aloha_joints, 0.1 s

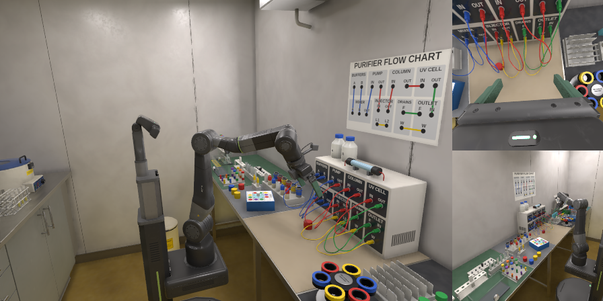R joints 39 16 59 17 82 -36, 464 -329 280, 47 -2 -88, -3 -100 0, 110. Torso joints 306. Base. Camera -123 -1185 683, 27 93 -23, 96 -29 -4
[0.686, 0.278, 1.035, 0.294, 1.430, -0.635, 1.00, 0.306, 0.000, 0.000, 0.000]

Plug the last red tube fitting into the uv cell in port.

done
